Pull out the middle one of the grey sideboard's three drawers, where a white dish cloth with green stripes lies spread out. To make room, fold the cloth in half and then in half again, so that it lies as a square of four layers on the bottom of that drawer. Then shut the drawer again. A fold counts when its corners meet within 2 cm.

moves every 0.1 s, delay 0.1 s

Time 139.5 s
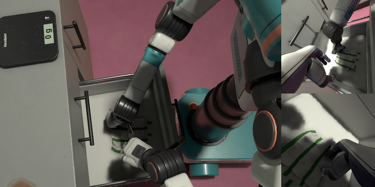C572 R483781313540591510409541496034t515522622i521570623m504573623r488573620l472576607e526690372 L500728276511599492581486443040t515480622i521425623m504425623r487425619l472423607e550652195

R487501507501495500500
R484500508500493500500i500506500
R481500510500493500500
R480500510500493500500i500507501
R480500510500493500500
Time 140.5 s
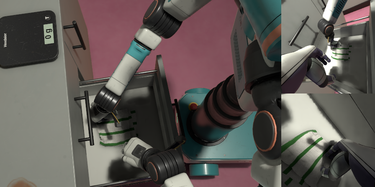C572 R467781321537591518411540477035t515522622i521572623m504573623r488573620l472576607e517685372 L500728276511599492581486443040t515480622i521425623m504425623r487425619l472423607e550653195

L500499500
hold
Lt500498500i500501500m500501500r500501500l500502500
R501495501 L500500500t500495500i500505500m500504500r500504500l500506500
R502487502 L500501500500501500500t500495500m500504500l500504500
R509484504501500500500e501499518 L496508504501507501500t500496500i500505500m500504500r500504500l500503500
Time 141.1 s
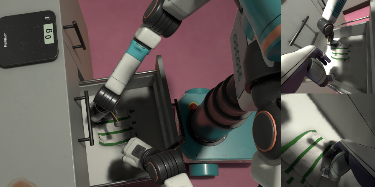C572 R467780321537591518411540477038t515522622i521577623m504573623r488573620l472576607e517685373 L500728276511599492581486442034t515477622i521428623m504427623r487427619l473427607e550652195

R518485506502500500500i500497500 L491517508502514501500t500498499i500501500m500501500r500503500
R529491510503501500500i500495500 L488521509502517502500t501489497i499506499m500503499
R540497514504502500500 L489521509503517502500t500499500i500501500m500502500
R546500516505502501500 L489522510503517502500t500496499i500503500m500501500
R546500516505501501500i500499500 L489523510503517502500t499504502i500498501m500499501
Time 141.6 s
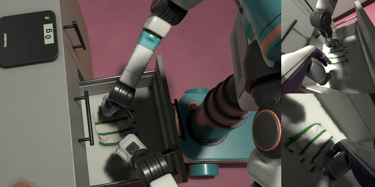C572 R482775326536590522411541481036t515522622i521574623m504573623r488573620l472576607e523687385 L495738281507600493562491422023t516470621i521433623m504431622r487431619l473428607e545656198

R538504512504501500500 L489525510503518502500i500499500m500500501
R529510508503501500500e513503506 L490529511502517502500
R517513503 L492534512502515502500m500501500
R507514500501500500500 L495537513502514502500t500501500
R502509499 L498539513502512502500
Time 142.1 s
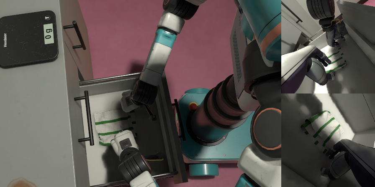C572 R497779331536589527410541485036t515522622i521573623m504573623r488573620l472576607e533689391 L490755287502600497536496407026t515473622i521432623m504431623r487431619l473428607e533661206

L499540513502511502500
R500500500 L499541513501510501500
R500499500 L498538513501509501500
L499524508501506501500
L500508503500502501500
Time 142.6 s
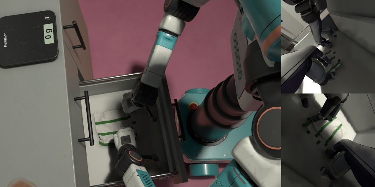C572 R498780330536589527410541485036t515522622i521573623m504573623r488573620l472576607e533690389 L489776294499600500517500402027t515474622i521432623m504431623r487431619l473428607e520669220

hold
R500500500 L500499500
hold
hold
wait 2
R500500499
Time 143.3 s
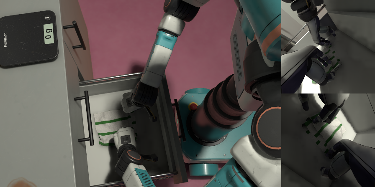C572 R498781331536589527410541485036t515522622i521573623m504573623r488573620l472576607e533690389 L489777294499600499517500401027t515474622i521432623m504431623r487431619l473428607e520670222

hold
hold
hold
R500499501
R499500501 L500503500
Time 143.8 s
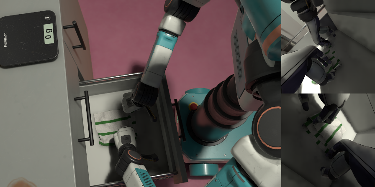C572 R498781330536589527410541485036t515522622i521573623m504573623r488573620l472576607e533690389 L489777295499600499516500401027t515474622i521432623m504431623r487431619l473428607e520670222

R498501500 L500508501
R497502499 L500511502
R498503500 L500511502
R500503500 L500510501
R501502500 L500508500e500505506
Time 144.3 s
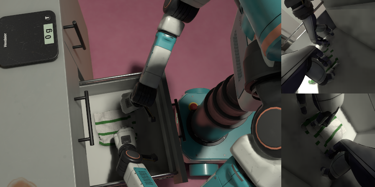C572 R497782331536589527410541485036t515522622i521573623m504573623r488573620l472576607e533690388 L489781295499600500517500401027t515474622i521432623m504431623r487431619l473428607e521673225

R501502500 L500505501
L500502500
hold
Ri501502500
L500500500
Ri501503500
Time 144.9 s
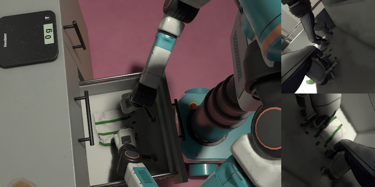C572 R496782330535590527410540485035t515522622i521572623m504573623r488573620l472576607e533690388 L489783295499600500517500401027t515474622i521432623m504431623r487431619l473428607e521675227

hold
hold
Ri501504500 L500500500
L500501500
L500501499500501500500
